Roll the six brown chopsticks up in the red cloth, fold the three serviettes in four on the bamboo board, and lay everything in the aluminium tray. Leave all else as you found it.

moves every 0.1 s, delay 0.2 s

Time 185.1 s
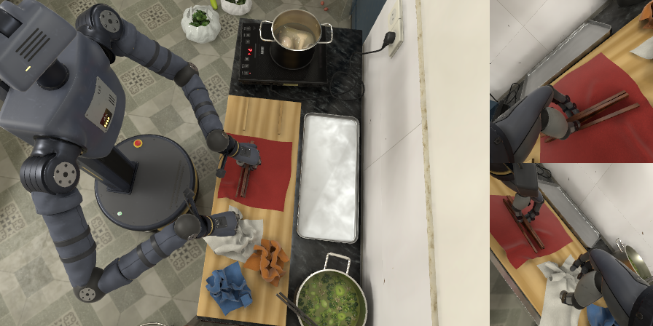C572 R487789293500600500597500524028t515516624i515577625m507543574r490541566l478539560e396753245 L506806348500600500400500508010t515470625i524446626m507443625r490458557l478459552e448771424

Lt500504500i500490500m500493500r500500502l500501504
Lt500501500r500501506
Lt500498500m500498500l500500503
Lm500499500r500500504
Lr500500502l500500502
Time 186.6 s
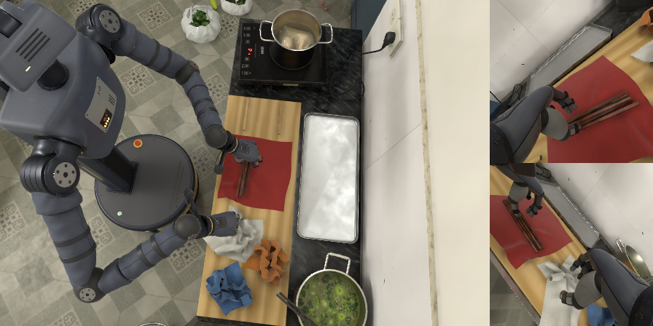C572 R487789293500600500597500524028t515516624i515577625m507543574r490541566l478539560e396753245 L504800350500600500400500509024t515473625i524433625m507434625r490460566l479461559e449770426

L484497521500506500500
L484497521500506501500
L484497521501506501500
L488497517501504500500
L491499512500503500500
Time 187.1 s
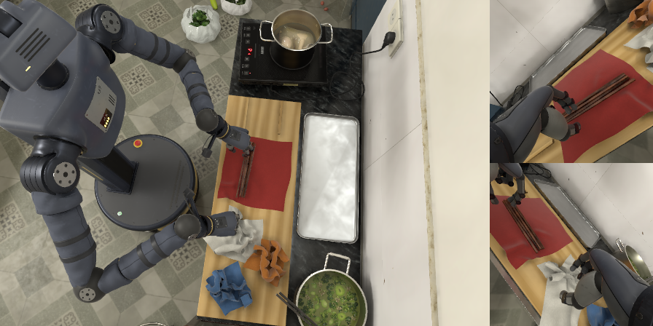C572 R487789293500600500597500524028t515516624i515577625m507543574r490541566l478539560e396753245 L496798361500600500402500519024t515473625i524433625m507434625r490460566l478461560e445771440

L495499506
hold
L500500500
hold
hold
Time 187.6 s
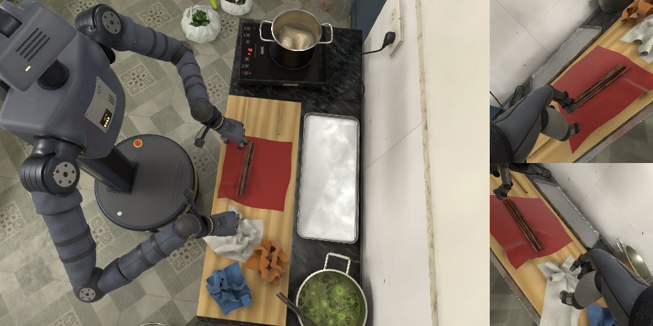C572 R486789293500600500597500524028t515516624i515577625m507543574r490541566l478539560e396753245 L492797367500600500403500524024t515473625i524433625m507434625r490460566l478461560e442771447

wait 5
Lt500504500i499495501m499503498
Lt500515502i498483503m499514488
Lt500528501i496472501m499521471
Lt501531499i494470498m500519461
Lt500526496i494478495m501507467
Lt500514497i495488497m501502482
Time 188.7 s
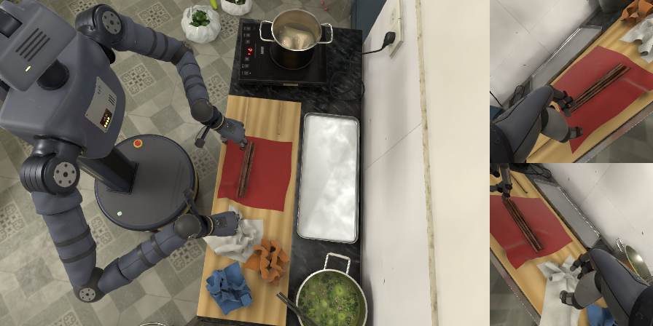C572 R487789293500600500597500524028t515516624i515577625m507543574r490541566l478539560e396753245 L492797367500600500403500524034t515481626i523422628m506443617r490460566l478461560e442771447

Lm500501493
Lm500500495
hold
R500500501t500505500i500495500 L500500501t500496501i499511502
R498502507501502500500t500512500i500488500 L499501502499500500500t500489501i499519502m500500499
